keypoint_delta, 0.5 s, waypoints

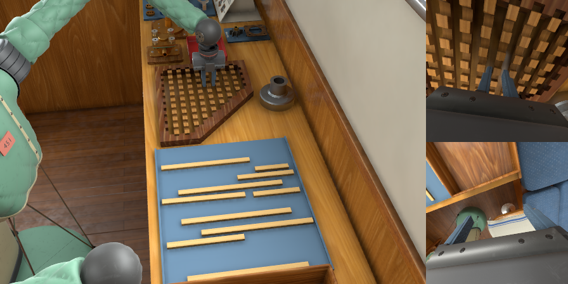R -146 797 329, 0 100 0, 2 0 -100, 110. L -14 994 1324, 0 100 0, 99 0 14, 23. Base. Camera 1871, 0 70 71, 100 0 0

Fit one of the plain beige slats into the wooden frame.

R500501499 L513467424500500494500500509 B500500500
